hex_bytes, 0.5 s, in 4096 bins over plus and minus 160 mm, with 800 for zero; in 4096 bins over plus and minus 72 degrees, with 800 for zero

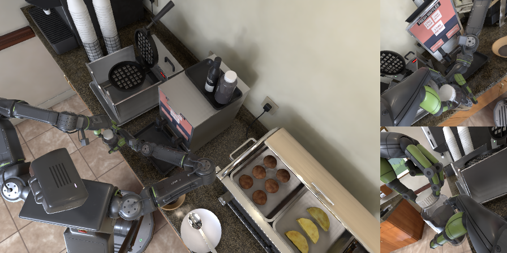R -303 1121 450, -89 40 -21, -24 -2 97, 95, tips 15 -8 124, 21 101 125, 4 102 125, -13 102 122, -28 100 105. L -292 1030 453, 2 100 -2, -84 1 -54, 36, tips 14 -20 124, 25 -71 126, 7 -71 125, -10 -43 56, -22 -41 51. Camera 1285, 8 90 44, 100 -9 0

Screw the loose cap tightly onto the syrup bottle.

A0680D5977FE7F07DA041800800800800800800800800800800800800800800800844757520800800800C7080080080080080080080A7F3810800800800800800800
